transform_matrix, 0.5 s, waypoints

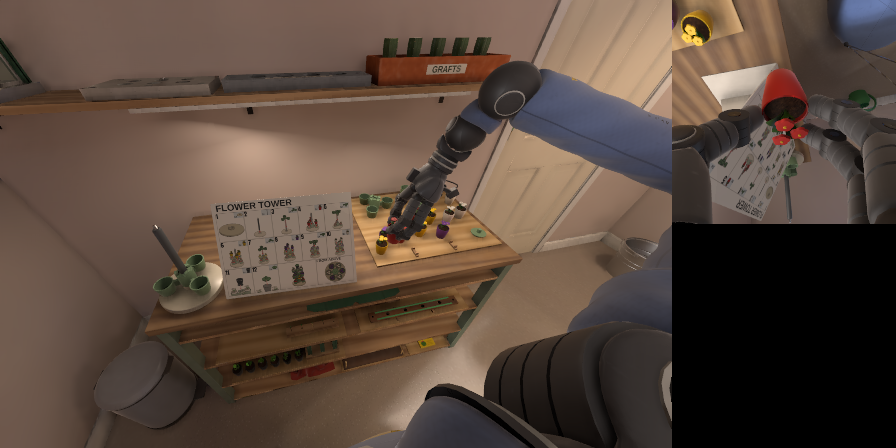R 500 -391 250, 12 42 -90, -88 47 10, 36, tips 0 -31 177, 15 31 178, -15 26 177. Base. Head -25 39. Camera 130 -45 648, 70 -32 -63, -42 -91 0
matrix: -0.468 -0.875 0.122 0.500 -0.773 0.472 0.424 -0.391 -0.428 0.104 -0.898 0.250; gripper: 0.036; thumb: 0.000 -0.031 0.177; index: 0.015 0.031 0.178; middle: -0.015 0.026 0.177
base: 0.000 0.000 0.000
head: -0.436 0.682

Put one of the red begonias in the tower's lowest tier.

matrix: -0.302 -0.953 0.028 0.563 -0.860 0.285 0.423 -0.283 -0.411 0.103 -0.906 0.274; gripper: 0.033; thumb: 0.000 -0.029 0.176; index: 0.015 0.027 0.177; middle: -0.015 0.027 0.177
head: -0.434 0.682
